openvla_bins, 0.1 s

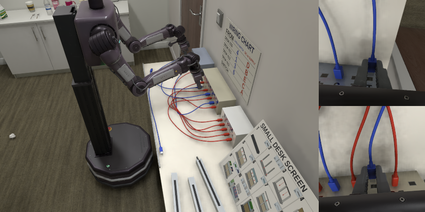R 251 -125 1507, 29 70 65, -14 -64 75, 14. L 201 -371 1794, 30 70 65, -14 -64 75, 14. Base. Camera 1699, -4 -76 -65

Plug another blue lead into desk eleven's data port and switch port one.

129 128 128 127 126 130 0 129 127 128 128 128 128 0 128 128 128
